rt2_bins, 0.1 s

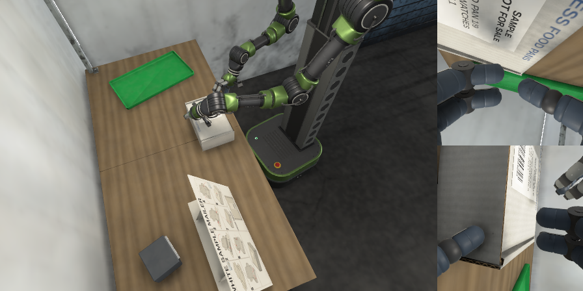R 469 -110 85, 88 33 -34, 32 12 94, 42, tips 0 -30 129, 12 29 131, -12 29 131. L 606 -75 120, -12 -70 -71, 98 2 -18, 12, tips 0 15 130, 12 -14 131, -12 -14 131. Base. Camera 868 704 1114, -22 -47 -86, -87 50 -5

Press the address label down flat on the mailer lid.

0 128 128 128 128 128 128 170 128 128 128 128 128 128 128 128 128 128 127 122 128 128 128 255 128 123 126 128 132 126 128 132 126 128 128 128
